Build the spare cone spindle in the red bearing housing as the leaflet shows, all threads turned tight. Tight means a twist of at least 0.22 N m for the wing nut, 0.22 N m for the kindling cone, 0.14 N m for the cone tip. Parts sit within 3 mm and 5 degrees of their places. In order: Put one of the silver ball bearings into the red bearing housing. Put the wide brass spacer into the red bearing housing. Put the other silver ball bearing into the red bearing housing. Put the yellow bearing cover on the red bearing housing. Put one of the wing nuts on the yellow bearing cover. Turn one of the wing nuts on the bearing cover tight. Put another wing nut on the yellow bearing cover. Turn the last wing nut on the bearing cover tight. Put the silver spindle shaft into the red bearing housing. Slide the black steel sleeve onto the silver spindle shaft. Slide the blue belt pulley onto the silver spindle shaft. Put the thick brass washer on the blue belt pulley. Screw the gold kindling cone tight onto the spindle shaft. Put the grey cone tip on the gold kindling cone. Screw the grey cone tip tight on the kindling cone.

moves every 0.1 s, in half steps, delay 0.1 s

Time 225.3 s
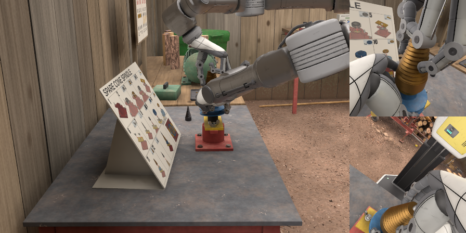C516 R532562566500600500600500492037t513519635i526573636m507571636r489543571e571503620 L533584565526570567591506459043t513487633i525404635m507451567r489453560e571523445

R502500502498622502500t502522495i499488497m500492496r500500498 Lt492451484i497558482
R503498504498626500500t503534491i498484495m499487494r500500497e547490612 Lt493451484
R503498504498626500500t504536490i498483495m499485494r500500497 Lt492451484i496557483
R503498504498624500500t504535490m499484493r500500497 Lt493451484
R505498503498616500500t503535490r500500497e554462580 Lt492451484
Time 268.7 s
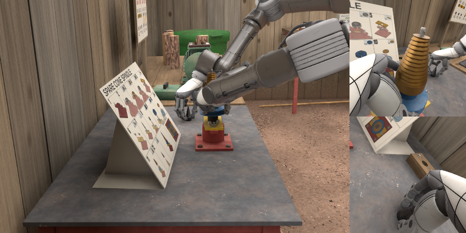C516 R513610633500600500411500454021t515528634i525566635m507566636r489543572e602508671 L533584565525570567591506459042t513486633i526404635m507451567r489453560e571523444

Rt500502500i500497500 Lt492451484
Rt501511497i500495498m500495498r500500498 Lt492451484
Rt502517495i499494497m499493497r500500497 Lt492451484
R502494498t501514497i499495498m499495499r500500497 Lt492451484
R502486498t501512497i498493498m500495499r500500497 Lt492451484
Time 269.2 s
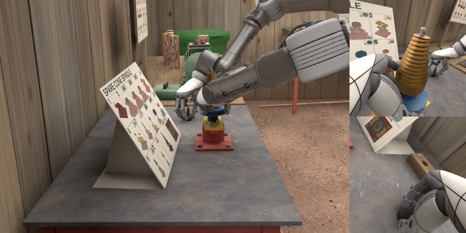C516 R513611633500600500411500454017t515532634i526564635m507565634r489543570e602507671 L533584565525570567591506459042t513486633i526404635m507451567r489453560e571523444

R502466498t501514497i498491497m500494498r500500497 Lt492451484
R504440497t501516495i498489496m500492496r500500497 Lt492451484
R505424491500494500500t501518495i498488496r500500497 Lt492451484
R506426485500486500500t501521493m499491496r500500497 Lt492451484
R505432481500482500500t502523492i498487495m499491496r500501497e464396455 Lt492451484
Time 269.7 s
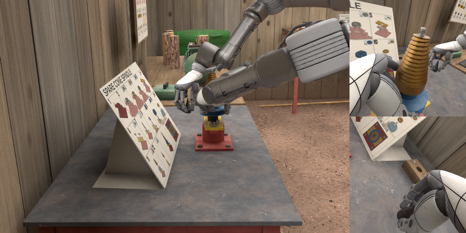C516 R513601633500600500412500453016t515532634i526564635m507565634r489543565e603499671 L533584565525570567591506459042t513486633i526404635m507451567r489453560e571523444

R505436481500482500500t502524492i498486495m500490496r500501497e478416465 Lt492451484
R509444470502470500500t502524492m500490496e499478496 Lt492451484
R517454455502454498500t501523492i497486495r500501498e515532520 Lt492451484
R522460448502442498500t502524492e511554520 Lt492451484
R519456442500434498500t502524492r499502499e497548505 Lt492451484
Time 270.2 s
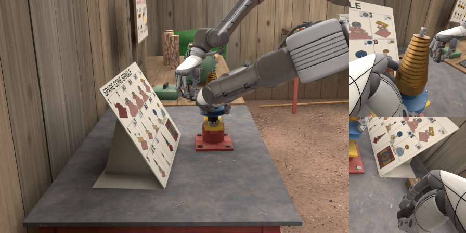C516 R515585626499600500429500430016t516532634i527563636m507565634r489545561e602489670 L533584565525569567591506459042t513486633i526404635m507451567r489453560e571523444

R518452436500428498500t502524492e480542489 Lt492451484
R519450432498424498500t502524492e466534475 Lt492451484
R520452434498424498500t502524492 Lt492451484
R518452434500426498500t501524492 Lt492451484
R518452434500426498500t501524492 Lt492451484
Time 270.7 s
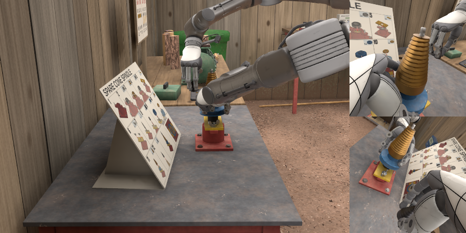C516 R519574610499600500484500401016t516532634i526563636m507564634r489547560e596495665 L533584565525570567591506459042t513486633i526404635m507451567r489453560e571523444

R518452434500426498500t501524492e445504438 Lt492451484
R520452434500424498500t501524492e440500429 Lt492451484
R518452434502424500500t501524492e443496424 Lt492451484
R518452434502426500500t501524492e442500420 Lt492451484
R518452434502426500500t501524492e446496416 Lt492451484
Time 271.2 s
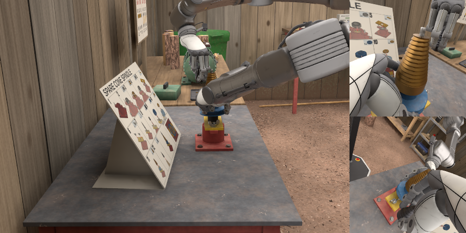C516 R524562594499600500548500412016t516532634i526563636m507564634r489547560e584494650 L533584565525569567591506459042t513486633i526404635m507451567r489453560e571523445

R520454436502426498500t501524492e449494411 Lt492451484
R518452436502426498500t501524492e452492406 Lt492451484
R518452436502426500500t501524492e459488407 Lt492451484
R518454434502426500500t501524492e464484405 Lt492451484
R520454436502428500500t501524492e469484408 Lt492451484
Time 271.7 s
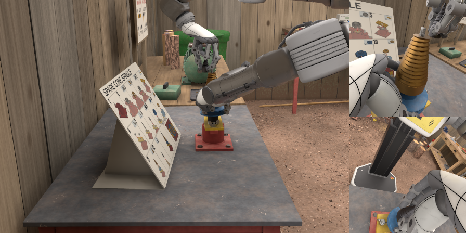C516 R528552580500600500588500453016t516532634i526563636m507564634r489547560e576491634 L533584565525569567591506459042t513486633i526404635m507451567r489453560e571523445

R517458443502434500500t501524492e476478413 Lt492451484
R515470453500444500500t501524492e483468424 Lt492451484
R511494468500460500500t501524492e490472441 Lt492451484
R509510480502476500500t501524492e493484455 Lt492451484
R505510491t501524492e495498472 Lt492451484
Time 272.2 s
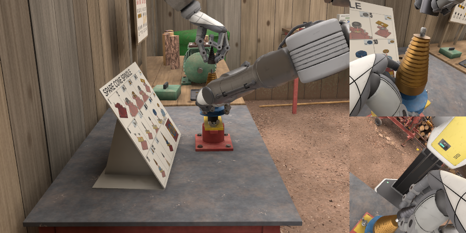C516 R531545566500600500600500506016t516532634i526563636m507564634r489547560e571483615 L533584565525569567591507459042t513486633i526404635m507451567r489453560e571523445

R504502497500496500500t501524492e498502486 Lt492451484
Rt501524492 Lt492451484
Rt501524492 Lt492451484
Rt501524492i496486494 Lt492451484
Rt501524492 Lt492451484
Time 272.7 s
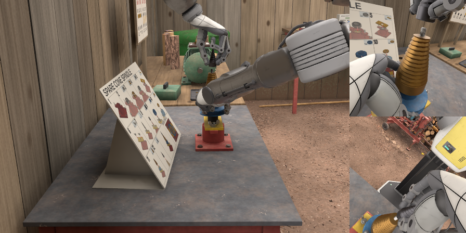C516 R532546565500600500600500509016t516532634i526563636m507564634r489547560e571482614 L533584565525569567591506459042t513486633i526404635m507451567r489453560e571523445

R503498504t501524492 Lt492451484
R503498506t501524492 Lt492451484
Rt501524492 Lt492451484
Rt501524492 Lt492451484
Rt500524492 Lt492451484
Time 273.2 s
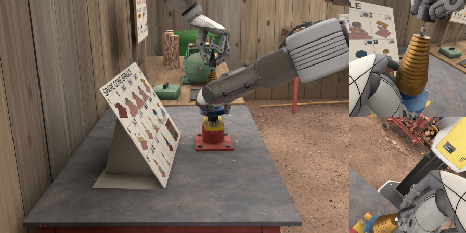C516 R531546566500600500600500509016t515532634i525564635m506564634r489547560e571482614 L533584565525569567591506459042t513486633i526404635m507451567r489453560e571523445

Rt500524492 Lt492451484
R502500502t500524492 Lt492451484
R501502504t500524492 Lt492451484
R499506506t500524492 Lt492451484
R501508506t500524492 Lt492451484
R503510504t500524492 Lt492451484
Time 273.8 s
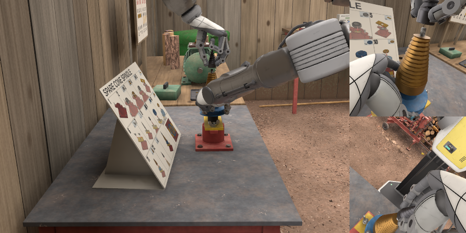C516 R531547567500600500600500509016t515532634i525564635m506564634r489547560e571483615 L533584565525569567591506459042t513486633i526404635m507451567r489453560e571523445

R502510502t500524492i498486495 Lt492451484
R502510500t500524492 Lt492451484
R502510500t499524492 Lt492451484
Rt499524492 Lt492451484
Rt499524492 Lt492451484
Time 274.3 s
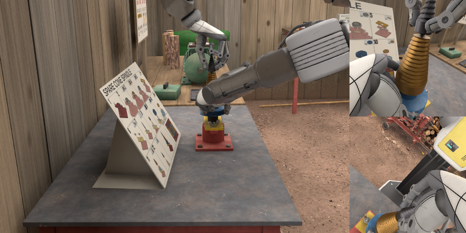C516 R531550567500600500600500509016t515532634i525564635m506564634r489547560e571485615 L533584565525569567591506459042t513486633i526404635m507451567r489453560e571523445

Rt499524492 Lt492451484
Rt499524492 Lt492451484
Rt499526491i498485494m500489495 Lt492451484
Rt499527490i497484494e498518498 Lt492451484
Rt499528490e494538501 Lt492451484
Rt499528490e495554505 Lt492451484
Rt499528490e496548503 Lt492451484
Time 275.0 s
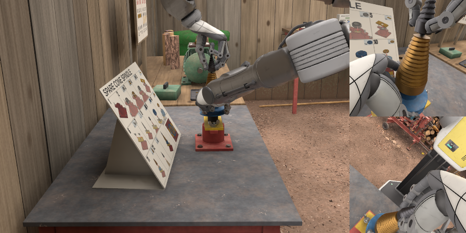C516 R531550567500600500600500509016t515532634i525564636m507564634r489547560e570488615 L533584565525569567591506459042t513486633i526404635m507451567r489453560e571523445

R502500502500524500500t499528490e502520510 Lt492451484
R504500499500568502500t499528490 Lt492451484
R504500501500604502500t499528490e520496572 Lt492451484
R503500504498618500500t499528490e529490591 Lt492451484
R502500502498620500500t499528490 Lt492451484
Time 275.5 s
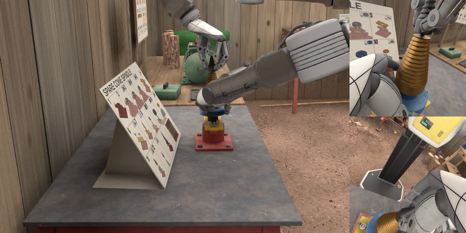C516 R531550566500600501592501460016t515532634i525563635m507564634r489547560e572492624 L533584565525569567591506459042t513486633i526404635m507451567r489453560e571523445

R502500500498622500500t499528490 Lt492451484
R504500499498622500500t499528490i498485494e557474602 Lt492451484
R504500501498620502500t499528490 Lt492451484
R504500501498614502500t499528490e555440566 Lt492451484
R504500501498600502500t499528490 Lt492451484
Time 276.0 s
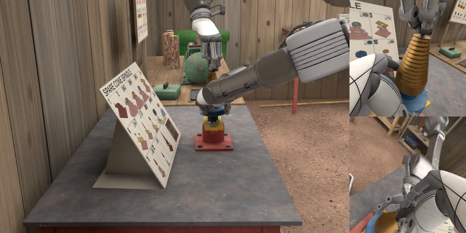C516 R531550566500600502502502400016t515532634i525563635m507564634r489547560e587482652 L533584565525570567591506459042t513486633i526404635m507451567r489453560e571523444

R502500502498590500500t499528490e535426517 Lt492451484
R504500501498582500500t498528490 Lt492451484
R506500501498576500500t498528490e517468505 Lt492451484
R510500498498572500500t498528490e505528517 Lt492451484
R506500499500580502500t498528490e493564519 Lt492451484
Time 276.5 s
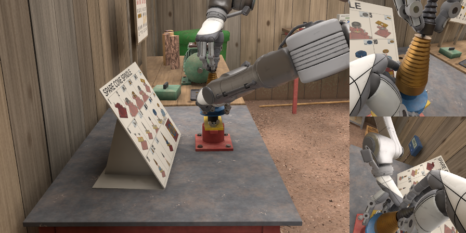C516 R531550566501600501441501419016t515532634i526563635m507564634r489547560e593469655 L533584565525569567591506459042t513486633i526404635m507451567r489453560e571523445

R504500501500596502500t498528490 Lt492451484i495558482
R504500499498608502500t498528490 Lt492451484
R506500497498616502500t498528490 Lt492451484
R505500495500620500500t498527490e442502420 Lt492451484
R506500497502620500500t498527490 Lt492451484
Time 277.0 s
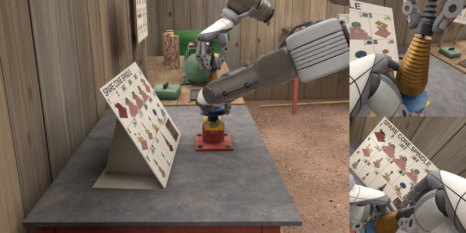C516 R531550567500600499400500506016t516532634i526564635m507565634r489547560e586480649 L533584565525569567591507459043t513487633i526405635m507451567r489453560e571523444

R506500497502618500500t498527490e443478388 Lt492451484
R506498499502618500500t498527490e449482385 Lt492451484
R506500499502620498500t498527490m499488494e459474383 Lt492451484
R506500497502620498500t498527490e473446375 Lt492451484
R506498497504602499500t498527490e489430382 Lt492451484
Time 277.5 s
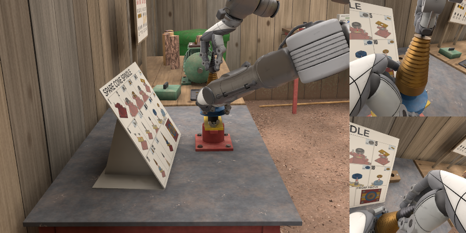C516 R531550567500600499445501584016t516532634i526564635m507565634r489547560e576476629 L533584565525569568591507459043t513487633i526405635m507451567r489453560e571523444

R506498497504560499500t498527490 Lt492451484
Rt498527490 Lt492451484
Rt497526490i497483493e498498490 Lt492451484
Rt497526490 Lt492451484
Rt497526490 Lt492451484
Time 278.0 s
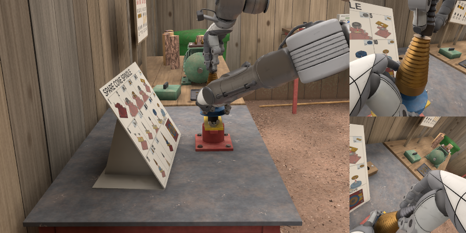C516 R531550566500600500479500598016t516533634i526564636m507565634r489547560e575467614 L533584565525569568591507459043t513487633i526404635m507451567r489453560e571523444

Rt498516495i497490497m500492497 Lt492451484
R504502499t500503500i499498500m500499500 Lt492451484
R504506499498494500500t500499500i500501500m500501500 Lt492451484
R504506499498482500500 Lt492451484
R504504501500460500500t500499499i500500499m500500499 Lt492451484
R502500502500426500500t500499500i499500500m500501500 Lt492451484
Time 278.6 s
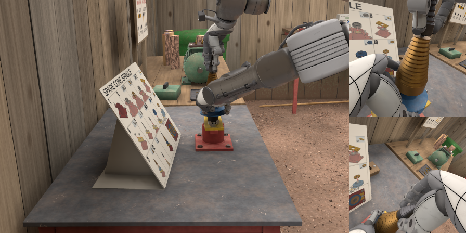C516 R531551566500600500471500596020t515531634i527567636m507567634r489547560e576467616 L533584565525569568591507459043t513487633i526404635m507451567r489453560e571523444

R504500501500398500500t499496500i499502499m500504500e522496575 Lt492451484
R504498501500384500500t499496500i499507499m500508501r500498504 Lt492451484
R504498501498382500500i499507499m500508501r501497507e539506601 Lt492451484
R502498502498382500500t500499500m500504500r501497507 Lt493451484
R503498504498384500500i500501500m499500500r500499506e549518603 Lt493451484
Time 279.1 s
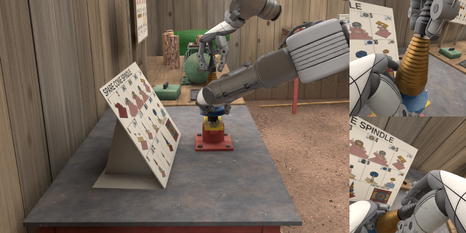C516 R531551566500600501407500536031t515527634i525574635m507575635r489544565e584467638 L533584565525569568591507459043t513486633i526404635m507451567r489453560e571523444

R503498504498384500500i500499500m500498500r500500504 Lt492451484
R502498502498384500500t500501500r500500503e546502570 Lt492451484
R502500502498384498500 Lt492451484
R502498500498394498500e521444493 Lt492451484
R500494500496420501500 Lt492451484
